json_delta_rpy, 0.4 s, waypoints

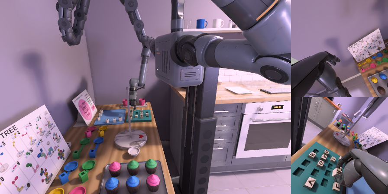R 231 -396 78, 1 1 -100, 36 93 2, 6, tips 17 30 123, 25 60 125, 6 45 63, -14 43 57. L 391 464 571, 0 0 -100, -100 0 0, 96, tips 17 13 122, 29 -106 123, 6 -107 125, -18 -107 121. Base. Camera 395 752 549, -21 -93 -31, -97 23 -3

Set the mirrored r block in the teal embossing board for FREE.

{"right": {"position": {"x": -14.2, "y": 8.5, "z": -17.7}, "rotation": {"roll": -0.7, "pitch": 0.0, "yaw": -8.9}, "grip": 0.00, "thumb": {"thumb_x": 3.0, "thumb_y": 12.2, "thumb_z": -3.1}, "index": {"index_x": -1.0, "index_y": -12.0, "index_z": -4.1}, "middle": {"middle_x": 0.0, "middle_y": 0.0, "middle_z": -0.1}, "ring": {"ring_x": 0.1, "ring_y": 0.1, "ring_z": 0.0}}, "left": {"position": {"x": 0.4, "y": 0.1, "z": -0.1}}, "base": {"forward": 0.0, "left": -0.1, "turn_left": 0.0}}
